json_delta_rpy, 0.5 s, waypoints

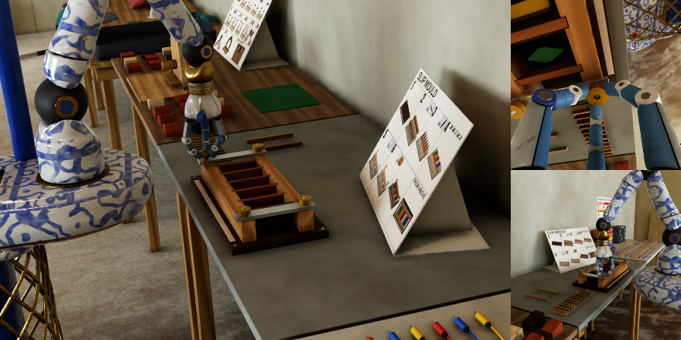R 365 145 951, -1 0 -100, -81 59 0, 22, tips 0 -18 146, 18 10 146, -16 9 145. Base. Camera 257 -1726 1638, 11 92 -37, 99 -15 -7

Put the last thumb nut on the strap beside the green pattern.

{"arm": {"position": {"x": -1.3, "y": -0.2, "z": 1.0}, "rotation": {"roll": 0.2, "pitch": -0.6, "yaw": -67.9}, "grip": 0.05, "thumb": {"thumb_x": 0.0, "thumb_y": 13.5, "thumb_z": -6.7}, "index": {"index_x": -21.9, "index_y": -12.1, "index_z": -13.0}, "middle": {"middle_x": 18.8, "middle_y": -8.6, "middle_z": -10.0}}, "base": {"forward": 0.0, "left": -0.1, "turn_left": 0.0}}
